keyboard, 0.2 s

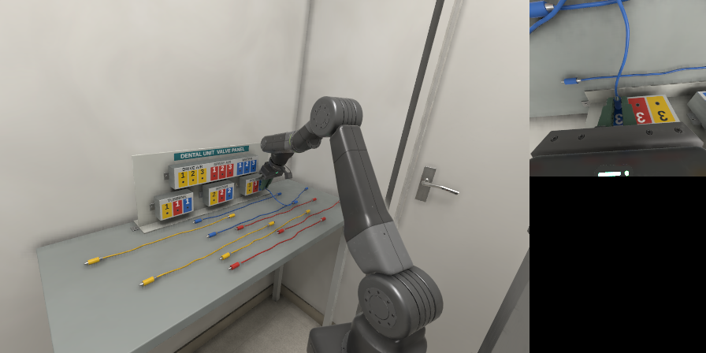R 28 388 1030, -30 90 31, -71 0 -71, 13. Base. Camera 1298, 2 31 95, 100 -8 0

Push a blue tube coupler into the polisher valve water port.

> z12
